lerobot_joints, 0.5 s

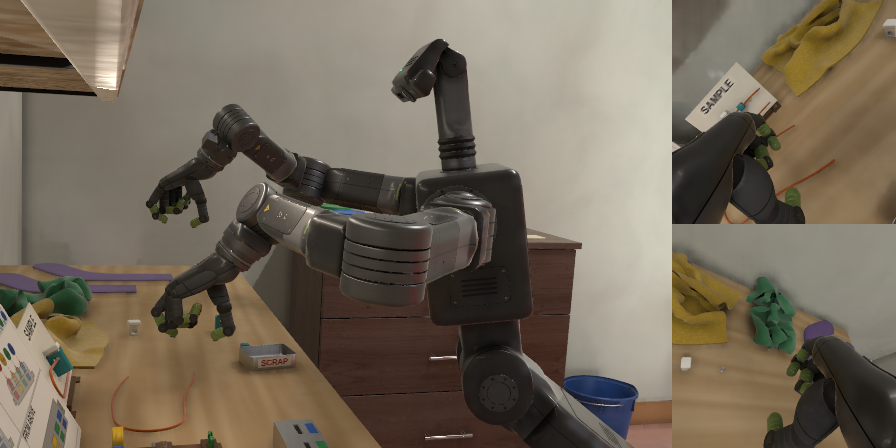R joints 102 23 -69 94 -123 99 -114, 582 -62 186, 1 0 -100, 100 -6 1, 30, tips 16 13 112, 16 73 108, 6 44 75, -10 40 66, -21 39 60. L joints 102 76 -88 133 59 -78 69, 445 294 67, 0 0 -100, -99 -15 0, 31, tips 16 -14 110, 16 -76 108, 6 -44 74, -10 -40 66, -21 -39 60. Torso joints 176. Camera 136 1399 390, 9 -99 -12, -99 -10 5
{"right_j1.pos": 102.5, "right_j2.pos": 22.9, "right_j3.pos": -69.0, "right_j4.pos": 93.8, "right_j5.pos": -122.7, "right_j6.pos": 98.6, "right_j7.pos": -114.4, "right_grip.pos": 31, "right_thumb_x.pos": 15.9, "right_thumb_y.pos": 13.4, "right_thumb_z.pos": 111.5, "right_index_x.pos": 16.4, "right_index_y.pos": 73.3, "right_index_z.pos": 107.9, "right_middle_x.pos": 6.0, "right_middle_y.pos": 43.7, "right_middle_z.pos": 74.6, "right_ring_x.pos": -10.1, "right_ring_y.pos": 40.5, "right_ring_z.pos": 66.4, "right_little_x.pos": -21.5, "right_little_y.pos": 39.2, "right_little_z.pos": 59.9, "left_j1.pos": 101.5, "left_j2.pos": 75.9, "left_j3.pos": -88.0, "left_j4.pos": 133.2, "left_j5.pos": 58.7, "left_j6.pos": -77.9, "left_j7.pos": 69.0, "left_grip.pos": 32, "left_thumb_x.pos": 16.4, "left_thumb_y.pos": -14.0, "left_thumb_z.pos": 110.3, "left_index_x.pos": 16.2, "left_index_y.pos": -76.5, "left_index_z.pos": 108.2, "left_middle_x.pos": 6.1, "left_middle_y.pos": -43.7, "left_middle_z.pos": 74.0, "left_ring_x.pos": -9.7, "left_ring_y.pos": -40.4, "left_ring_z.pos": 66.3, "left_little_x.pos": -21.0, "left_little_y.pos": -38.8, "left_little_z.pos": 60.0, "t1.pos": 176.2}

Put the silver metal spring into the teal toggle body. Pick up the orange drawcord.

{"right_j1.pos": 98.0, "right_j2.pos": 18.4, "right_j3.pos": -74.4, "right_j4.pos": 88.8, "right_j5.pos": -129.7, "right_j6.pos": 94.2, "right_j7.pos": -108.9, "right_grip.pos": 12, "right_thumb_x.pos": 17.0, "right_thumb_y.pos": 24.5, "right_thumb_z.pos": 106.8, "right_index_x.pos": 17.9, "right_index_y.pos": 63.5, "right_index_z.pos": 107.6, "right_middle_x.pos": 6.0, "right_middle_y.pos": 43.7, "right_middle_z.pos": 74.5, "right_ring_x.pos": -10.1, "right_ring_y.pos": 40.6, "right_ring_z.pos": 66.5, "right_little_x.pos": -21.2, "right_little_y.pos": 39.3, "right_little_z.pos": 59.8, "left_j1.pos": 99.1, "left_j2.pos": 76.0, "left_j3.pos": -89.2, "left_j4.pos": 133.6, "left_j5.pos": 55.3, "left_j6.pos": -76.0, "left_j7.pos": 70.5, "left_grip.pos": 9, "left_thumb_x.pos": 17.7, "left_thumb_y.pos": -29.4, "left_thumb_z.pos": 106.3, "left_index_x.pos": 18.2, "left_index_y.pos": -62.8, "left_index_z.pos": 107.6, "left_middle_x.pos": 6.1, "left_middle_y.pos": -43.7, "left_middle_z.pos": 73.9, "left_ring_x.pos": -9.8, "left_ring_y.pos": -40.6, "left_ring_z.pos": 66.2, "left_little_x.pos": -20.7, "left_little_y.pos": -38.8, "left_little_z.pos": 60.0, "t1.pos": 176.2}
